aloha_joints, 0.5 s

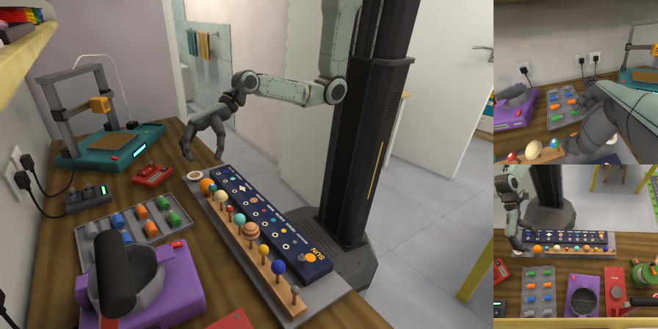R joints -2 -8 115 15 -57 36, 575 115 151, 24 59 -77, 92 -38 0, 61, tips 19 16 149, 27 96 150, 5 96 150, -16 97 145. Torso joints 724. Camera 711 796 520, -32 -80 -51, -92 38 -2
[-0.040, -0.133, 2.006, 0.256, -0.997, 0.636, 0.53, 0.019, 0.016, 0.149, 0.027, 0.096, 0.150, 0.005, 0.096, 0.150, -0.016, 0.097, 0.145, 0.724]

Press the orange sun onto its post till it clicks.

[-0.040, -0.131, 2.016, 0.255, -1.009, 0.639, 0.54, 0.020, 0.016, 0.149, 0.027, 0.096, 0.150, 0.005, 0.097, 0.150, -0.016, 0.097, 0.145, 0.694]
